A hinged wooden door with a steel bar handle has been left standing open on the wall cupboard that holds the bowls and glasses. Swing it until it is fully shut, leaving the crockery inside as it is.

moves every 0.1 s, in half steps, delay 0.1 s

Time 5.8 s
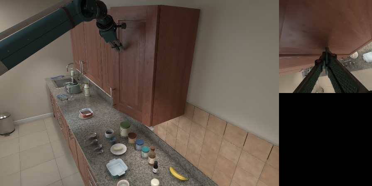C523 R470541523523566572514571431000e371551344

R526500526504502501500
R521500519
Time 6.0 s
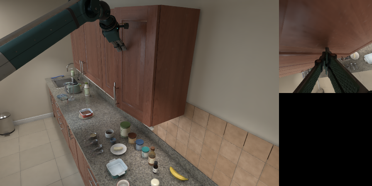C523 R473541527523566572513571431000e374552348

R514500514
hold
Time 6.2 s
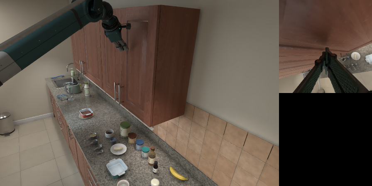C523 R475541529523565572513572431000e376553351

R502500502
hold
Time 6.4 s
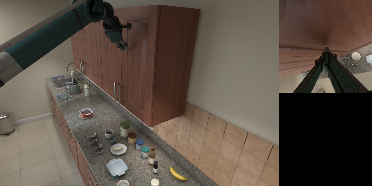C523 R476541529523565572513572432000e376553352

R500500500
R498500498500500500540
R490498488500500500540
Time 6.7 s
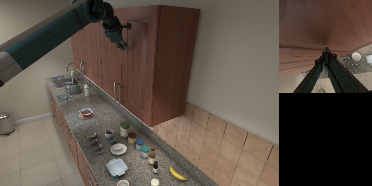C523 R476541529523565573513572432000e376553352

R479498477500500498540
R464494460500498498540
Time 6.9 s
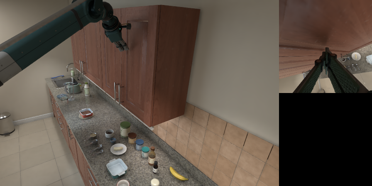C523 R475541528523565573513572432000e375553351

R451492448500498498540
R441492436498498498540
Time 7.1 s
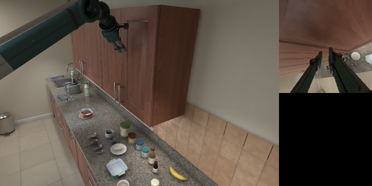C523 R471540524524564573514572432035e372551345

R436492430496498497540
R438492430496498497540
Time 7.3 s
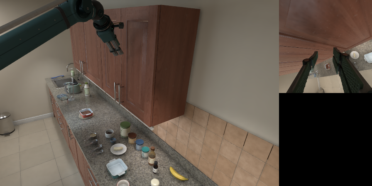C523 R465539517524564573515572432068e366549337

R439492434496496499540
R446494445496496499540
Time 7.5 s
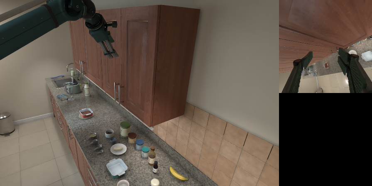C523 R458538509525564573517572432107e360548328

R458496457498496500540
R470498469498498500523
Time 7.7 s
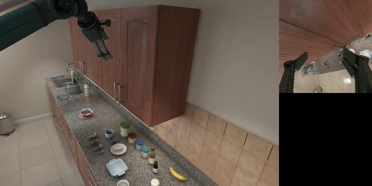C523 R452538503524564573518571432141e355547321

R483498479
R493500493
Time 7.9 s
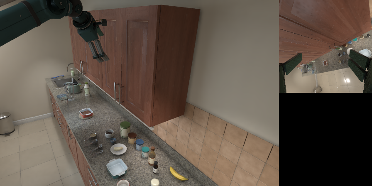C523 R448537499524564573519571432164e353547316

hold
R500500500498498500500
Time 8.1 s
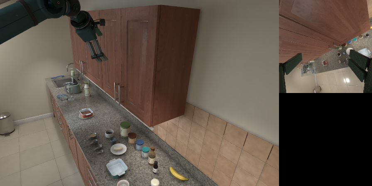C523 R447537498524564573519571432164e352547315

hold
hold
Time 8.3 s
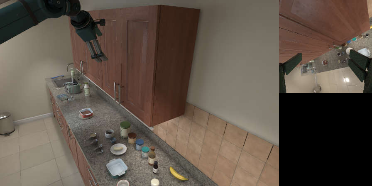C523 R447537498524564573519570432164e352547316

hold
hold
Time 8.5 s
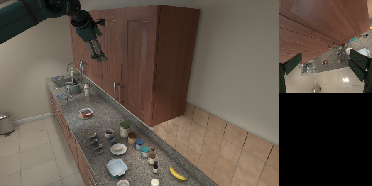C523 R447537498524565573519570431164e352547316

hold
hold
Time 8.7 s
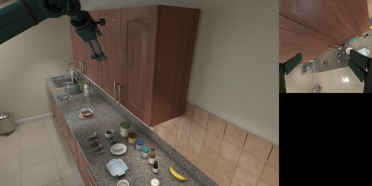C523 R447537498524565573519570431164e352547316

hold
hold
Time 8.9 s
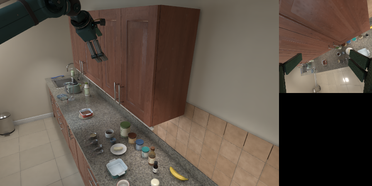C523 R447537498524565573519570431164e352547316

hold
hold
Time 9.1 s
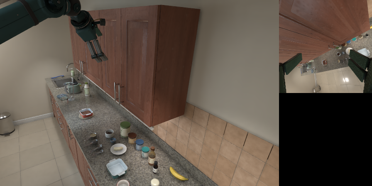C523 R447537498524565573519570431164e352547316

done
